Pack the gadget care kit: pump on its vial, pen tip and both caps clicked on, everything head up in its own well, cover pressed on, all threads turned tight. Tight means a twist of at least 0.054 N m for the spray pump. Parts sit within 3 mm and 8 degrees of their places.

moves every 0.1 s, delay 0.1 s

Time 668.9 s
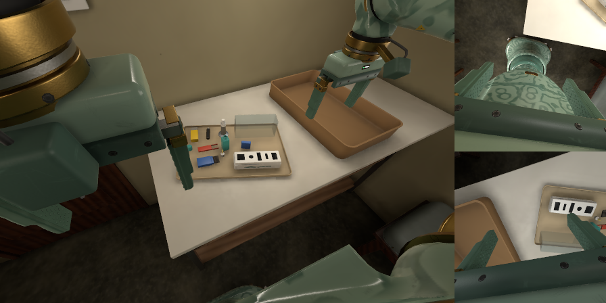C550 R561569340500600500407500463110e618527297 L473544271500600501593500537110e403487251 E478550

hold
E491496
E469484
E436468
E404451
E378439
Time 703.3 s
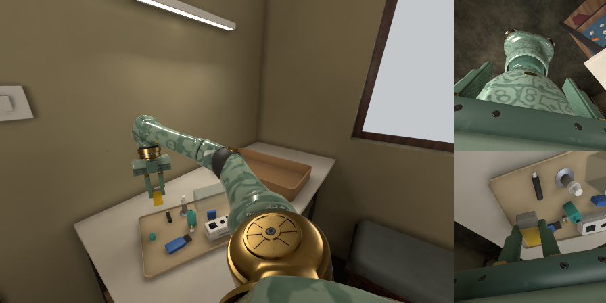C521 R442586378508598481593499538027e503551363 L452561226512599499515499599110e431502155 E419521

R543484500523525504500
R543492501524525502500
R543496501524525500500e542487490
R543497501524526498500e532488490
R542497501523526495500
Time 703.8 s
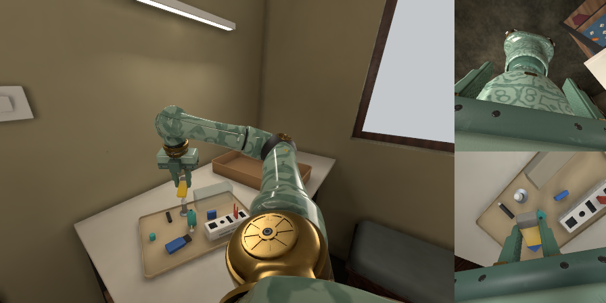C521 R465578378502597524600500491027e534542361 L452561226512599499515499599110e431502155 E419521

R543497502523526492500
R543497502522526490500e505466491
R543497501522526488500e496452489
R541497501520525486500e483447488
R540498501518524485500e472449488
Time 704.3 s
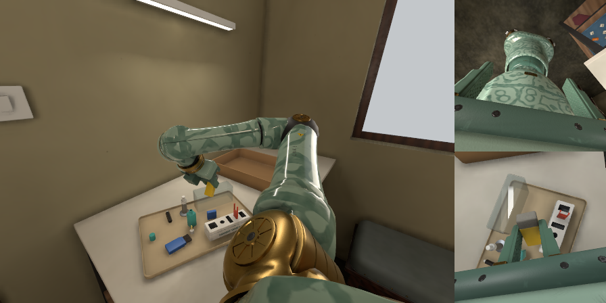C521 R488577379536577553583500445027e540526355 L452561226512599499515499599110e431502155 E419521

R539503501516524484500e463460492
R538510500514523483500e459477498
R532520500510519486500
R523527501507514489500
R513530500503508494500
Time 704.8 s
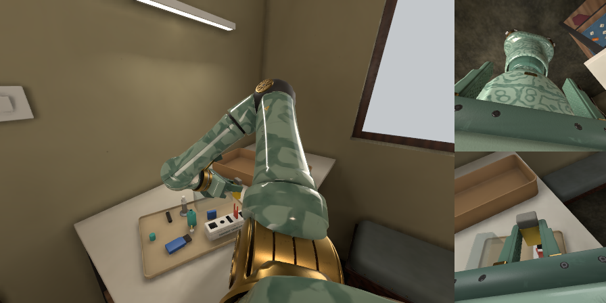C521 R508581379576545547553500415027e522510353 L452561226512599499515499599110e431502155 E419521

R505530499
R501523499500500500500e498521510
R500515500
R500507500
R500502499
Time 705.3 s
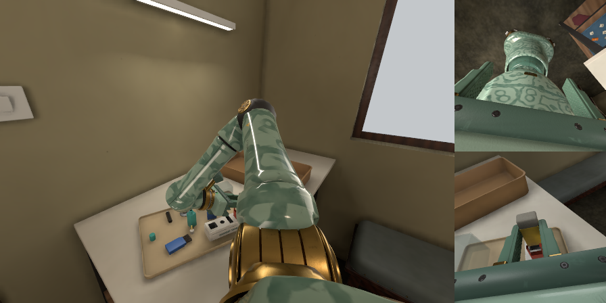C521 R512595379582538543546500411027e516520359 L452561226512599499515499599110e431502155 E419521

hold
hold
R501501500
R501504500501500500500
R501507500
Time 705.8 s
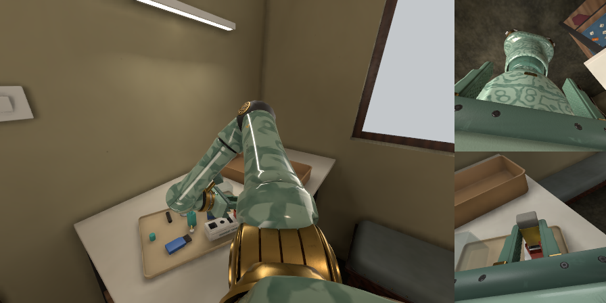C521 R512596379582539543547500412027e516521359 L452561226512599499515499599110e431502155 E419521

R501508500501500501500
R501506499
R501504499
hold
hold
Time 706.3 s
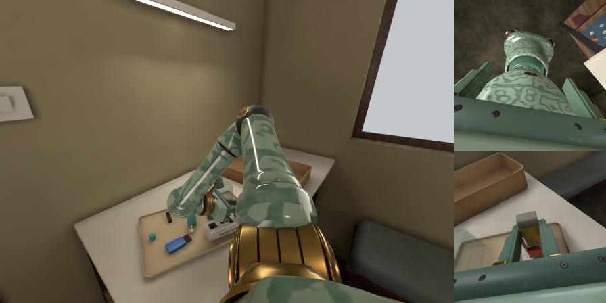C521 R512599379581539544547502412027e515524360 L452561226512599499515499599110e431502155 E419521

hold
R500502500
R500505500
R500509500
R500511500
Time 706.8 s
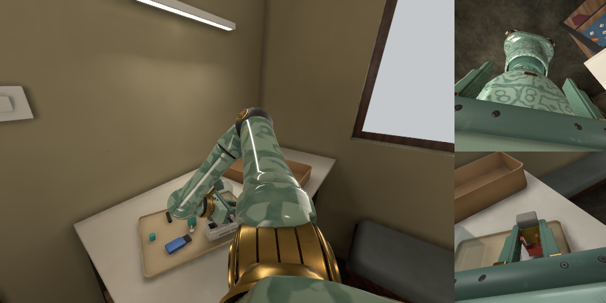C521 R512601379581539543547502411027e515525360 L452561226512599499515499599110e431502155 E419521

R501509500
R500506499
R500503499
R501501500500500500510
R501501500500500500507
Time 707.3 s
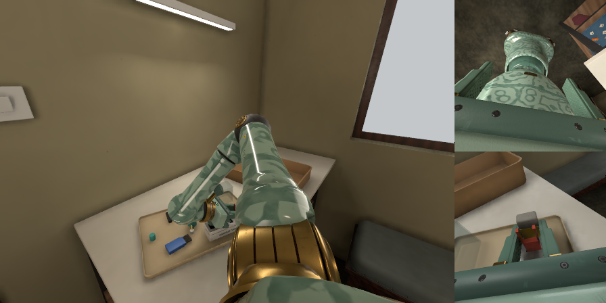C521 R512605379581538544547502412028e514529362 L452561226512599499515499599110e431502155 E419521

hold
hold
hold
hold
R500492500
R500483500e503485496
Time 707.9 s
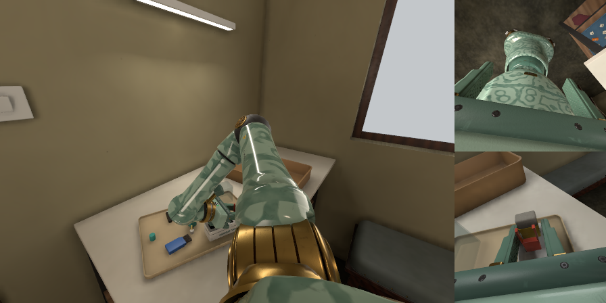C521 R512605379581538544547502412034e514529361 L452561226512599499515499599110e431502155 E419521

R500471499e505475492
R499463500499499501500
R492460501497495504500
R484464502494490509500
R475476503490483514500e540493491
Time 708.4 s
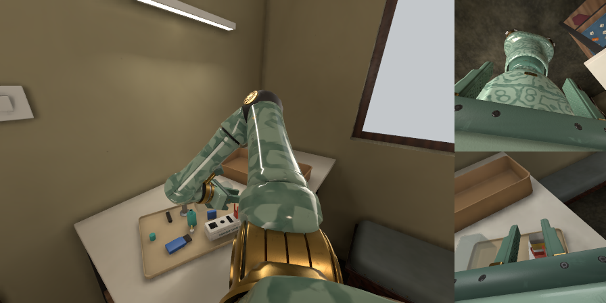C521 R509587380577544547552501414034e518515356 L452561226512599499515499599110e431502155 E419521

R467490504486477517497e546515497
R461501505483474518500
R459507505480473517500
R459509505478473515500
R458509505477473514500
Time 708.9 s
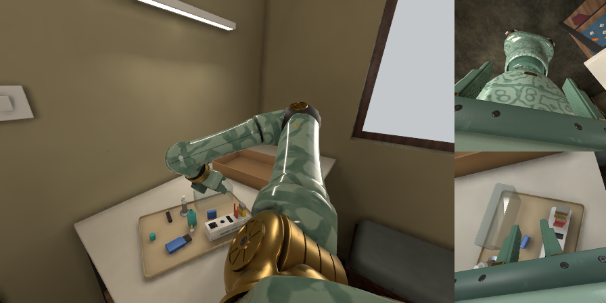C521 R490585382534578552584500445031e540522354 L452561226512599499515499599110e431502155 E419521

R459509506476474511500
R459509505475473508497
R458509505474473506500
R459509505473474504500
R459510505473474501500
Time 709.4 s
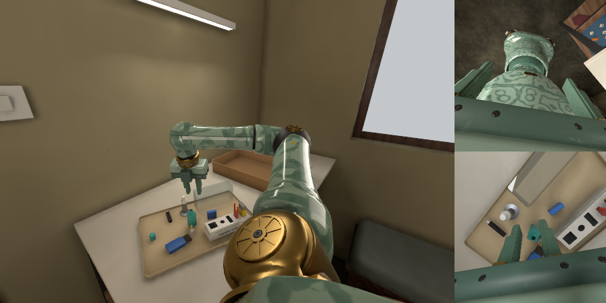C521 R467590385502599516600499493028e538536359 L452561226512599499515499599110e431502155 E419521

R459510506474474498500
R462514505476476495500
R465519504478478494497e423530498
R471525503483481494500
R479529502489486495500
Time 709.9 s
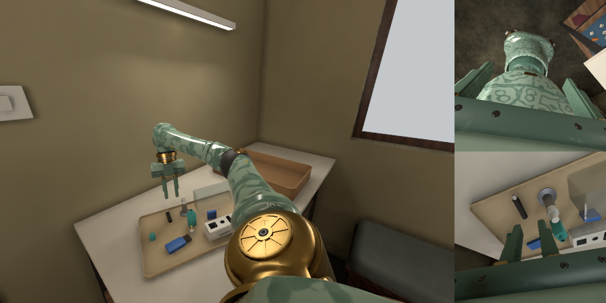C521 R447597388510595472593501538025e504553363 L452561226511599499515499599110e431502155 E419521

R489528500494492496500
R497521500498497498500
R501512500
R501504500
hold
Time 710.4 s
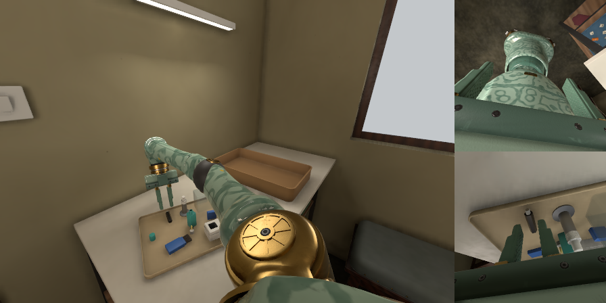C521 R442608388518592465588501548025e486559358 L452561226512599499515499599110e431502155 E419521

hold
R501503499
R501507499
R501511499500500499500
R500513499
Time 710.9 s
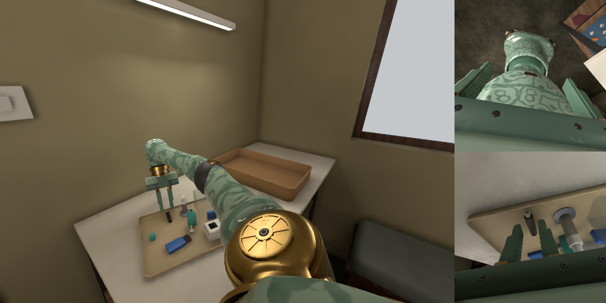C521 R442610388518592466588500547025e487560359 L452561226512599499515499599110e431502155 E419521

R500511500
R501507500
R501504499
hold
R500499500
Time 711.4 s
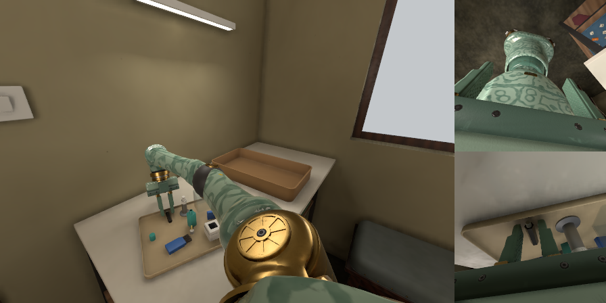C521 R442615388519592466588500547025e486562358 L452561226512599499515499599110e431502155 E419521

R500499500500500500483
hold
hold
hold
hold
hold
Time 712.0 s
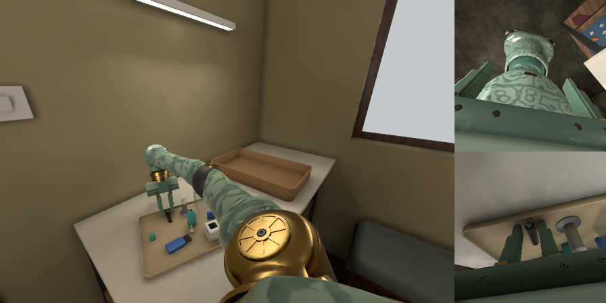C521 R442615388519592466588500547025e486562358 L452561226512599499515499599110e431502155 E419521

hold
hold
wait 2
R501493500
R501484500501501500500
R504473499503504502500
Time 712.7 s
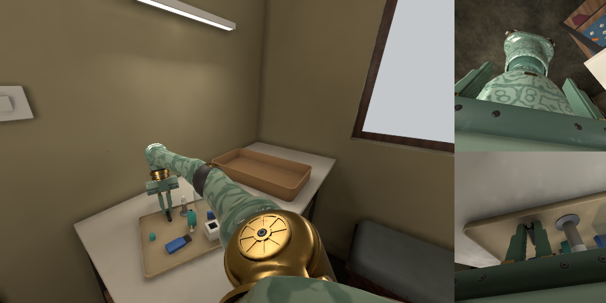C521 R442613388519592466588500547014e486562358 L452561226512599499515499599110e431502155 E419521

R509464497506508503500
R516460494511513505500
R522461492516517506500
R526467490520521506500
R529474489522524505500
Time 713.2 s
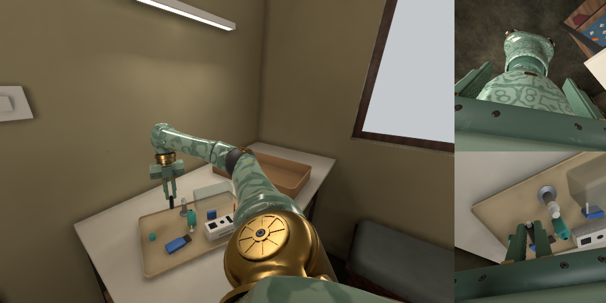C521 R450594385505599485597499526014e508552364 L452561226512599499515499599110e431502155 E419521

R529484488523525503500
R529492489524525501500
R530497490525525498500
R530497490525525496500e512489495
R529497490524525493500e500492499
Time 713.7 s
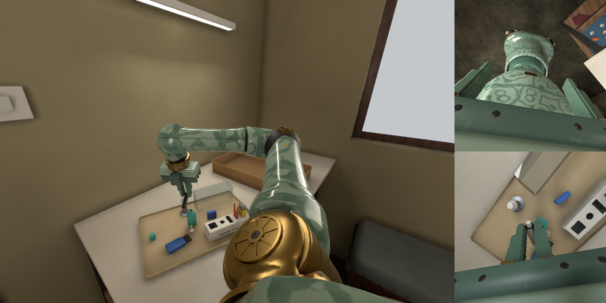C521 R465588380507596529598500479014e533538360 L452561226512599499515499599110e431502155 E419521

R529498490523525490500
R527498492520523489500
R523498493517520490500
R521499494515518490500
R520500494513517489500
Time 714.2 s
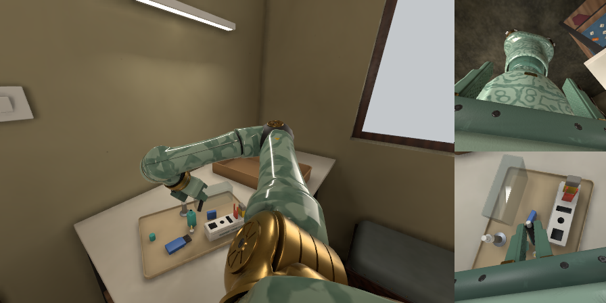C521 R479587375539576553580500441014e529534361 L451561226512599499515499599110e431502155 E419521

R519500494512516488500
R518501494511516488500
R519506493511517487500
R522512492511519485500e452480491
R518515493508515488500e456488491
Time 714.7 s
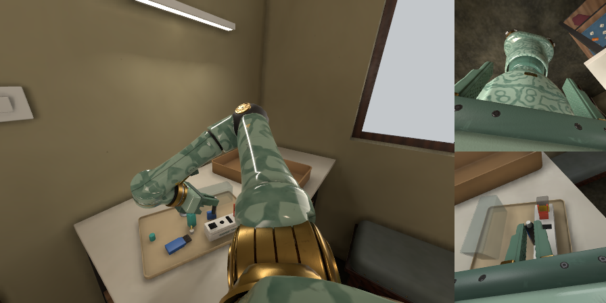C521 R489589371571550550558500418014e512523360 L451561226511599499515499599110e431502155 E419521

R512513495505510492500e471498495
R507507498502505497500e488503499
R503503499e497501500
hold
hold
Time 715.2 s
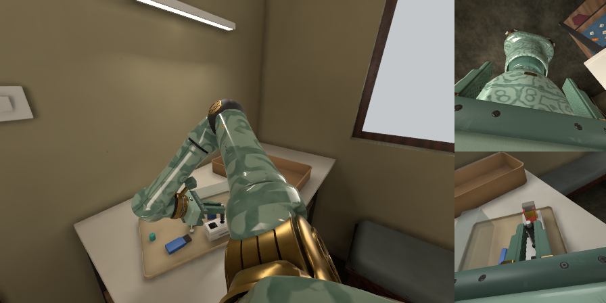C521 R494594370581539543546500411014e498520357 L452561226512599499515499599110e431502155 E419521

R500502500
R500504501e495501499
R500506500e493502499
R500507500e495503500
R501506500e494502499
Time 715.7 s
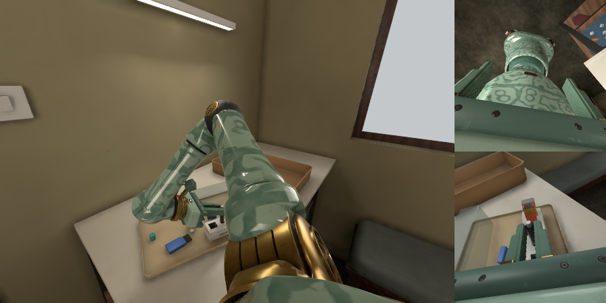C521 R494596370581539543547500411014e496520357 L452561226512599499515499599110e431502155 E419521

R501504500
hold
hold
hold
R501502500
R501505500
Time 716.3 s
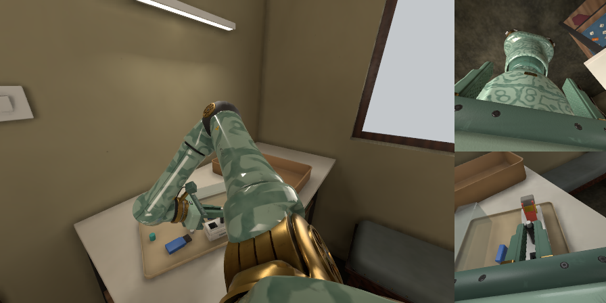C521 R494597370581539543547500412014e495521357 L452561226512599499515499599110e431502155 E419521

R500508500
R500510499
R500509499
R501507500
hold
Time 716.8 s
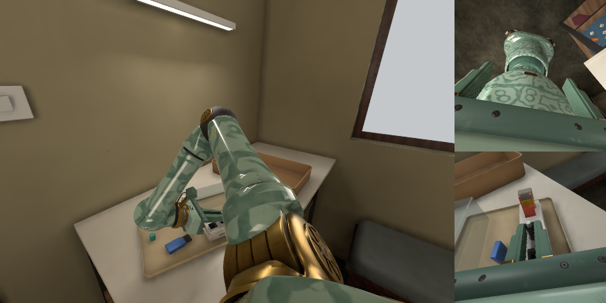C521 R494602370582539543547500411014e493524357 L452561226512599499515499599110e431502155 E419521

R500501500500500500510
R500500500500500500507
hold
hold
hold
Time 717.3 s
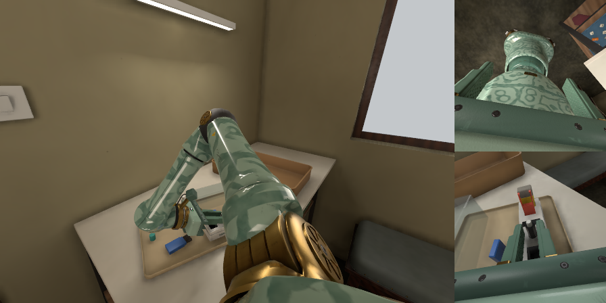C521 R494603370582539543546500411021e493525358 L452561226512599499515499599110e431502155 E419521

hold
R500492500
R500484500
R498477500498499503500
R495475500496498507504
R488482502492495514500e539492503
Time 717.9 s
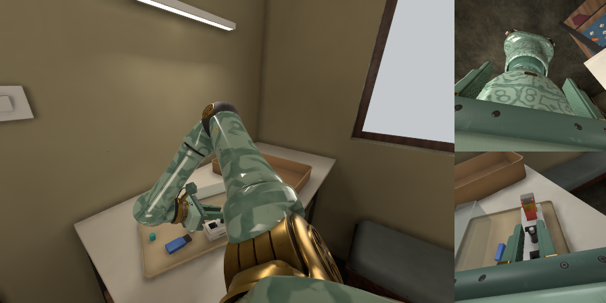C521 R493597370580541543547500412021e496520356 L452561226512599499515499599110e431502155 E419521

R481493504487493521503e552509509
R476502506483491526500e553513507
R473507506481490528503e546508501
R472508505479490528500e540505497
R472508505478489528500e538508496
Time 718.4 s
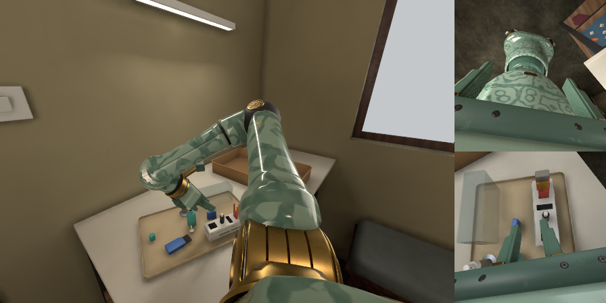C521 R483594372550579536559499419031e520521358 L452561226512599499515499599110e431502155 E419521

R472507505478489527500
R475506504478491524504
R481504504483493518500
R487503503489495512500
R494501501494497506500
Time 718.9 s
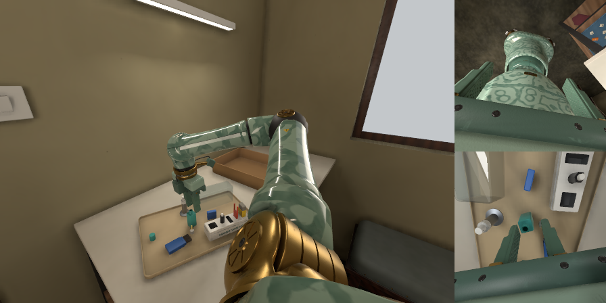C521 R469598375505600505572500431035e535527357 L452561226512599499515499599110e431502155 E419521

hold
hold
R500505499
R500511499
R500517500
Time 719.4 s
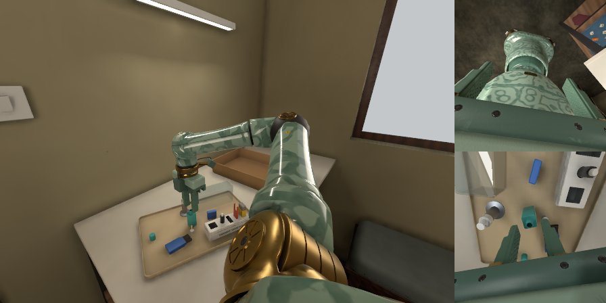C521 R467599376500600500574500433035e536528358 L452561226512599499515499599110e431502155 E419521

R500519500
R500515500
R500510500
R501505500
hold
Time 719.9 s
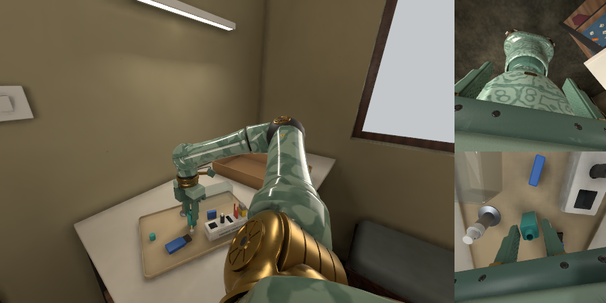C521 R467608376500600500574500433035e534531359 L452561226512599499515499599110e431502155 E419521

hold
hold
R500499500500500500480
hold
hold
hold
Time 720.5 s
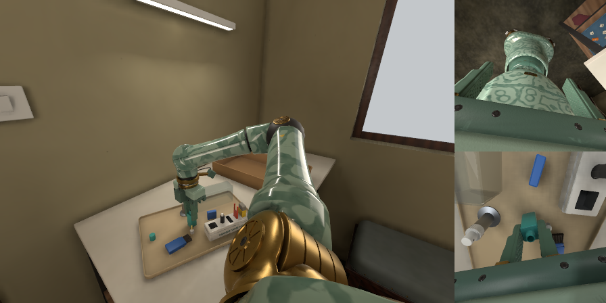C521 R467608376500600500574500433023e534531359 L452561226512599499515499599110e431502155 E419521

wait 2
R505491497500502500500
R512481494500506500500
R522471488500512500500e522476485
R531467483500516500500e529470478
R535478482500518499500e528473476
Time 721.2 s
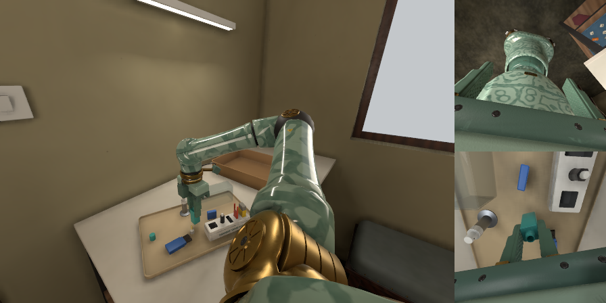C521 R472601373500600501567500426023e540524355 L452561226512599499515499599110e431502155 E419521

R532492483499517499500e523479478
R521501489499511500500
R512505494499506500500
R506504497
hold
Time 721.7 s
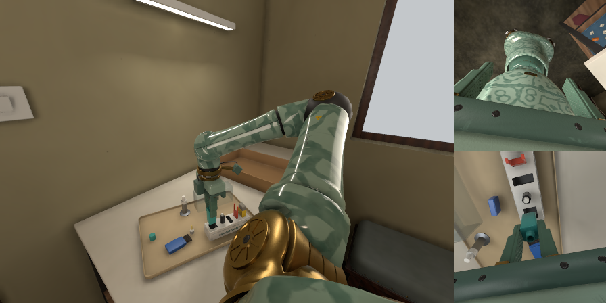C521 R486596366500600500547500412023e550515346 L452561226512599499515499599110e431502155 E419521

hold
hold
R500501500
R500503501
R501505501
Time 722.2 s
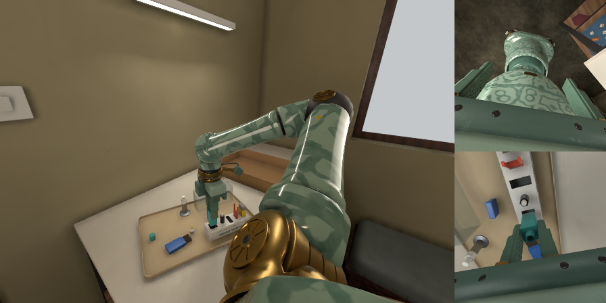C521 R486597366500600500547500412023e550515346 L452561226512599499515499599110e431502155 E419521

R501506500
R500506500500501500500
R500506500
R501504500500500500500
R501502500
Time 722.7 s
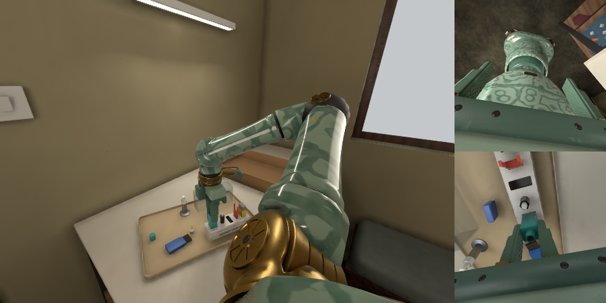C521 R486600366500600500546500411023e550516347 L452561226512599499515499599110e431502155 E419521

hold
hold
hold
R500502500
R500505500
R500509499
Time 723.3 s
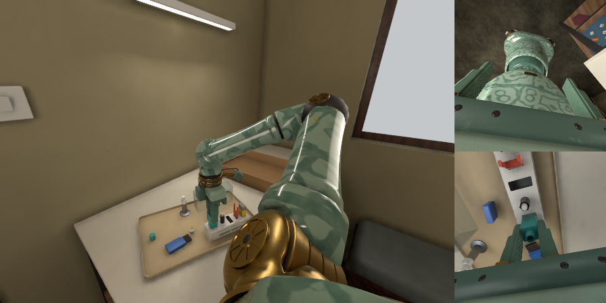C521 R486601366500600500546500411023e549517347 L452561226512599499515499599110e431502155 E419521

R500511499
R501509500
R501506500
hold
R500500500500500500510
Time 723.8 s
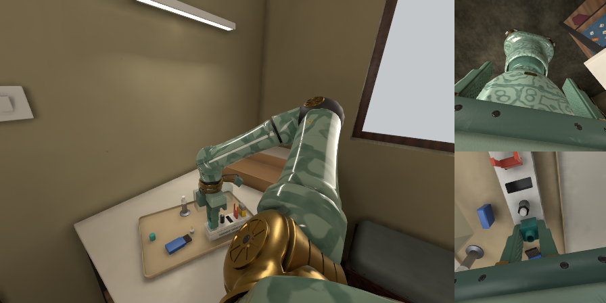C521 R486606366500600500546500411023e548518348 L452561226512599499515499599110e431502155 E419521

R500500500500500500507
hold
hold
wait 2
R501493500
R500486499
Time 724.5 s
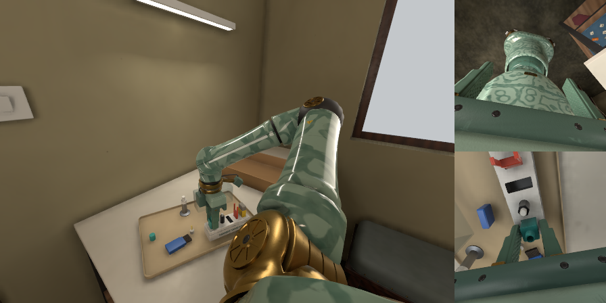C521 R486606366501600500546500411030e548518349 L452561226512599499515499599110e431502155 E419521

R498478498499499501500
R494473497498499503504
R486479494496497508500e509504496
R478490490493494512505
R470507487490493516500
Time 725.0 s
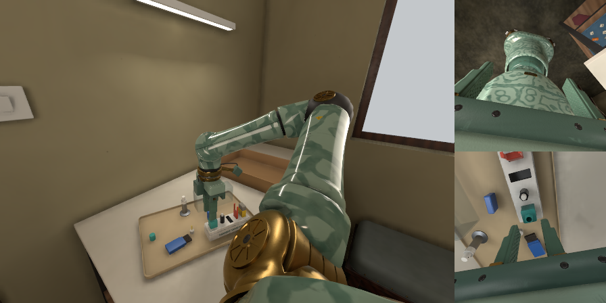C521 R483595365495600497548500412034e551516346 L452561226512599499515499599110e431502155 E419521

R465520484489492518504
R464525484488492518500
R467525486489492516500
R476520489492494512500
R485513493494497508500
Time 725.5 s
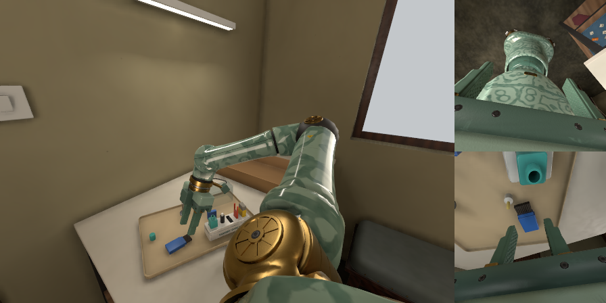C521 R466605357468591475561499421043e549531353 L452561226512599499515499599110e431502155 E419521

R493506496497499505500
hold
hold
hold
R500503500
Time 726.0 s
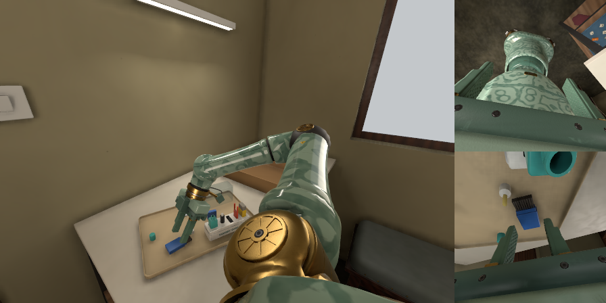C521 R461608355461587469563500423043e548534354 L452561226512599499515499599110e431502155 E419521

R500507500
R500511501
R499513501499499500500
R500511500
R500507500
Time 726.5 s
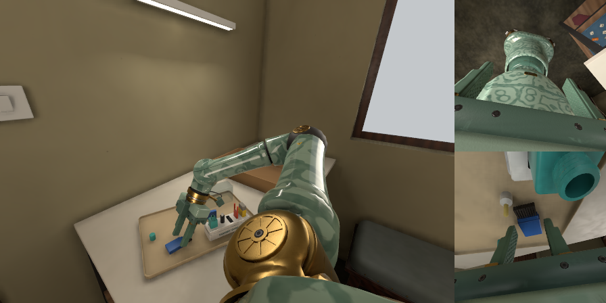C521 R461613355462587468564500423043e546536355 L452561226512599499515499599110e431502155 E419521

hold
hold
hold
R501500499500500500482
hold
R500499500
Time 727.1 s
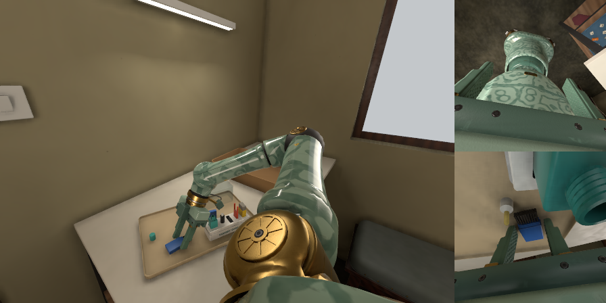C521 R461615355462587468564500423034e545536356 L452561226512599499515499599110e431502155 E419521

hold
hold
hold
R501493500
R501484500501501499500
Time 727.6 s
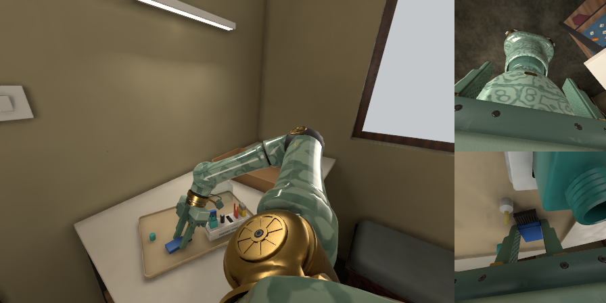C521 R461615355462587468564500423033e545536356 L452561226512599499515499599110e431502155 E419521

R505472502504501496500
R510462504507501491500
R519457508513502483500e503478493
R525457511518503477500
R529464514521504473500
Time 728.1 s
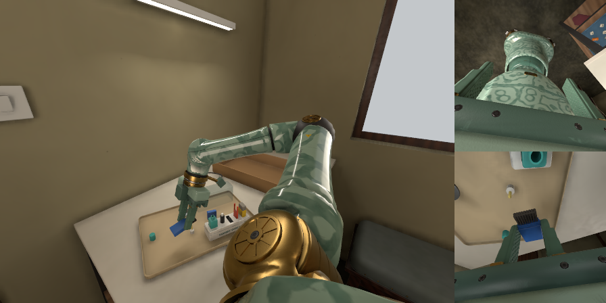C521 R467596358478596483561500421033e548529353 L452561226512599499515499599110e431502155 E419521

R531475514521505471500
R532485515521505469500
R532491515521504468500
R532494515520504469500
R532495515520505469500
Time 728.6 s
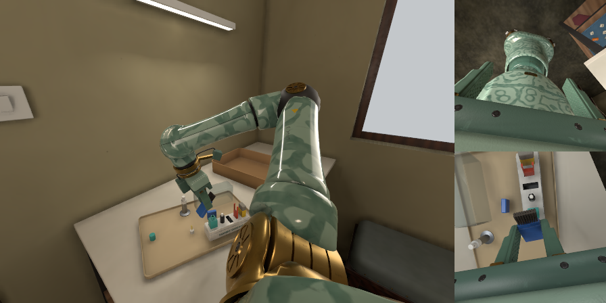C521 R484586366532592520554500416033e536511351 L452561226512599499515499599110e431502155 E419521

R531500514519504469500
R529507513517504470500e445495502
R524516511513503476500
R518522508509502483500
R511520503505501491500
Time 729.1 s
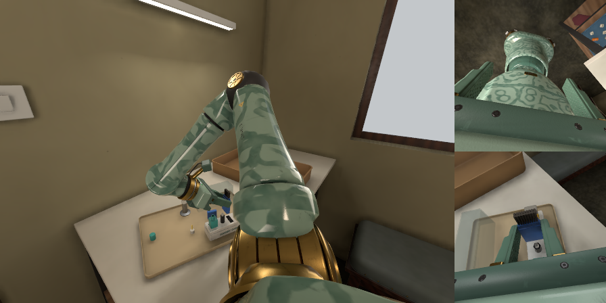C521 R498590373574555540548499412033e509505351 L452561226512599499515499599110e431502155 E419521

R504515500
R501507499
hold
R501500500
hold
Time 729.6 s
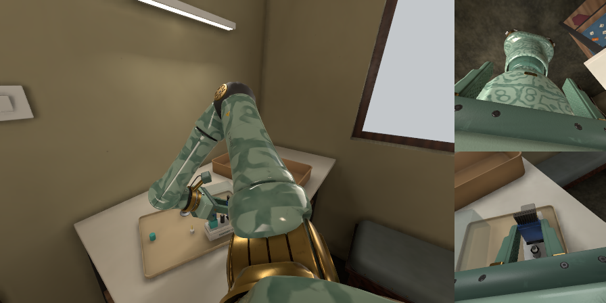C521 R500595373576550541547500412033e502511353 L452561226512599499515499599110e431502155 E419521

R500500500
R500501500501500500500
R500504500
R500507500
R500508500501501501500
